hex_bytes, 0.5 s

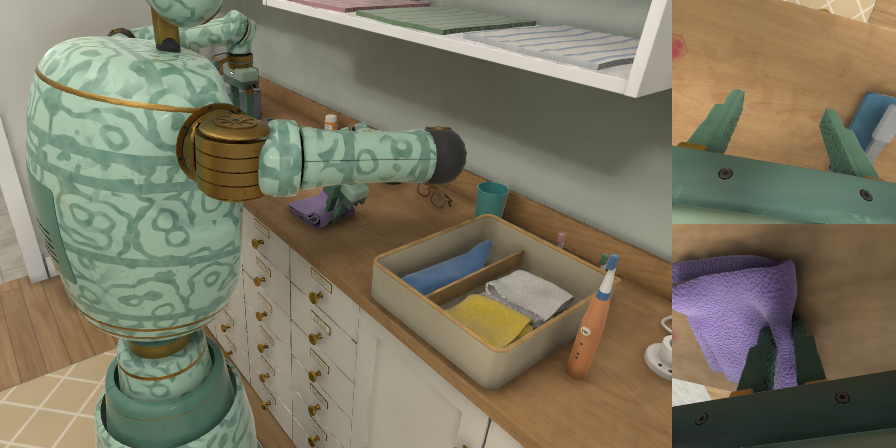R 11 579 1072, -22 94 26, 62 35 -70, 17. L -236 433 1359, 0 100 -1, -58 1 82, 70. Base. Camera 600, 2 49 87, 100 -3 0

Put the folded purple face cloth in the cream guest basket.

7FC7D38048078057FEEC68008008008008008005CC800800800
